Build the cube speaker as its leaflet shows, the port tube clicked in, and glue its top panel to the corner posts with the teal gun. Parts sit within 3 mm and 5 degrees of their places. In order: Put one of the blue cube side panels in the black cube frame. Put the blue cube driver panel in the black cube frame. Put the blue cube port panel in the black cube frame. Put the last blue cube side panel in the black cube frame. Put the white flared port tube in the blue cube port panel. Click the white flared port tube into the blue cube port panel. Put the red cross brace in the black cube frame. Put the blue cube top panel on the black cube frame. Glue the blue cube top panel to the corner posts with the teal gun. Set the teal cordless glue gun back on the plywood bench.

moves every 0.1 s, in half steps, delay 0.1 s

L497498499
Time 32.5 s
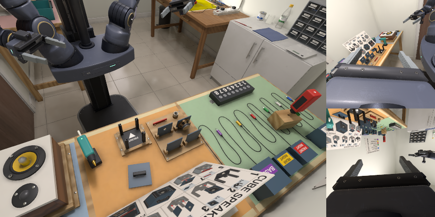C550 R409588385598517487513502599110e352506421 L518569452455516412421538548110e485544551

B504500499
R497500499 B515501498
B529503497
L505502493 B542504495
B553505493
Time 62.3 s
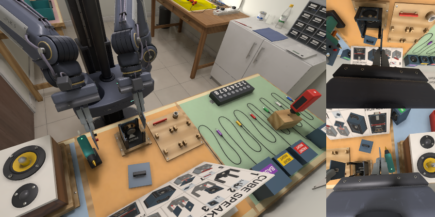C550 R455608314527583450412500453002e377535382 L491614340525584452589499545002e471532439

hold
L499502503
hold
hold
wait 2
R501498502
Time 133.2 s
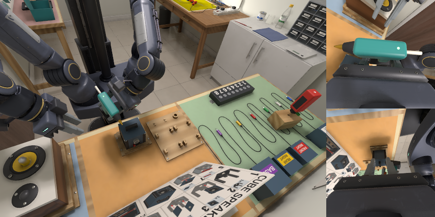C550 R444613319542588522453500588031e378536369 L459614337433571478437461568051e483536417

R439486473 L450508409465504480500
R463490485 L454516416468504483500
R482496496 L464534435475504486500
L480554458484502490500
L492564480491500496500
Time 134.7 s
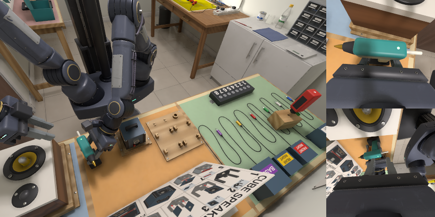C550 R427609312542588522453500588031e378536370 L443646309445571456438500578051e475550393

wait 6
R502496504
hold
hold
hold
L501502502500500500519
hold
hold
hold
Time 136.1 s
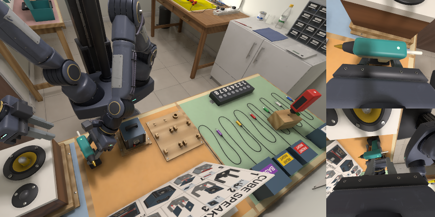C550 R427609312542588522453500588031e378536370 L443646309445571456438500578051e475551393

hold
R500498504
L507492510
L518480518
L534462530
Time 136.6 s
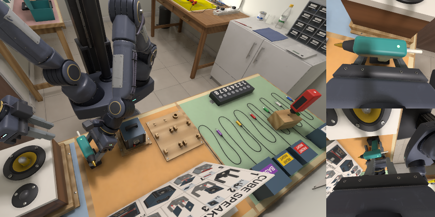C550 R427609312542588522453500588031e378536371 L444645310445571457438500578070e475550393

L548446540
L548426540
L536412531e507462562
L519418519e496472552
L507438510
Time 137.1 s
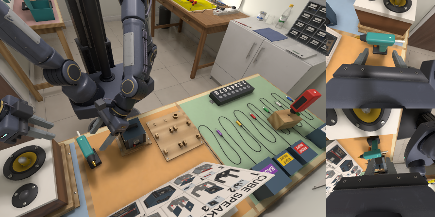C550 R427609312542588522453500588031e378536371 L454628318445571456438500578070e481541405

L502466504
hold
L501496502
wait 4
L502498504
hold
hold
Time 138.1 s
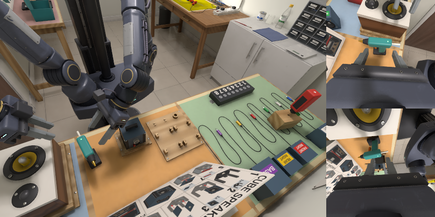C550 R427609312542588522453500588031e378536371 L455622318445571456438500578070e480539410

hold
hold
hold
hold
hold
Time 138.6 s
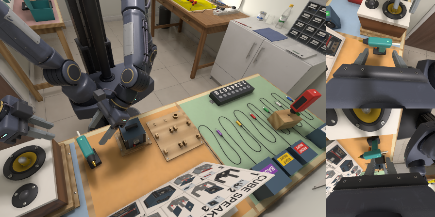C550 R427609312542588522453500588031e378536371 L455622318445571456438500578070e480539410

hold
hold
hold
hold
hold
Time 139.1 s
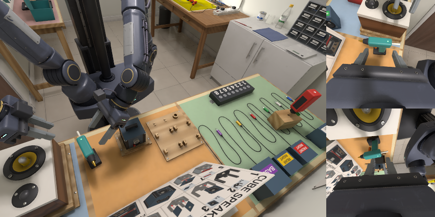C550 R427609312542588522453500588031e378536371 L455622318445571456438500578070e480539410

done
